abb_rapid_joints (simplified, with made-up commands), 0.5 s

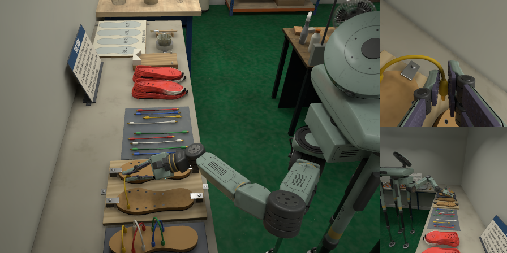R joints -60 109 95 127 -28 -59 47, 841 -25 121, 94 -2 -34, 18 -80 57, 10. Torso joints 609. Base. Camera 737 752 1027, -9 -74 -66, -99 10 3
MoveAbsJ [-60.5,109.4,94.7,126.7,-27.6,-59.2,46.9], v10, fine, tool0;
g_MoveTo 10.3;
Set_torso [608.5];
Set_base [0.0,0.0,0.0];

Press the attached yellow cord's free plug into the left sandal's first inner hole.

MoveAbsJ [-57.9,108.1,97.5,122.0,-31.8,-56.9,85.5], v80, fine, tool0;
g_MoveTo 0.0;
Set_torso [607.4];
Set_base [0.0,-0.1,0.0];
